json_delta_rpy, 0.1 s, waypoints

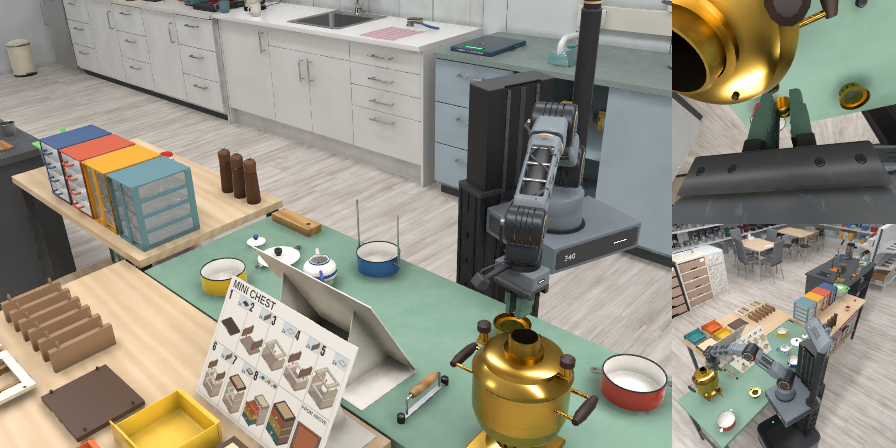R 442 -427 1019, -1 0 -100, -98 -19 1, 15. Base. Camera 1360 -1206 1816, -82 35 -45, 42 91 -6

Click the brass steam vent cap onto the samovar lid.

{"arm": {"position": {"x": 20.1, "y": 9.9, "z": 5.9}, "rotation": {"roll": 0.0, "pitch": -0.1, "yaw": 5.0}, "grip": 0.01}, "base": {"forward": 0.1, "left": 0.0, "turn_left": 0.0}}
